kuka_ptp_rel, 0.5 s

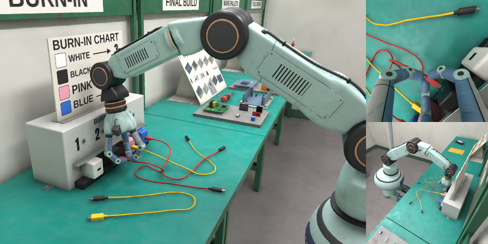R joints 21 43 65 7 75 -2, 517 -196 822, -20 12 -97, 91 -36 -23, 10, tips 0 -15 132, 12 3 134, -11 3 134. Torso joints 155. Base. Camera 351 603 1254, 1 -93 -36, -100 -2 3

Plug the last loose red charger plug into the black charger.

PTP_REL {A1 0.36, A2 2.14, A3 -4.02, A4 0.29, A5 2.68, A6 0.23}
GRIP(0.0)
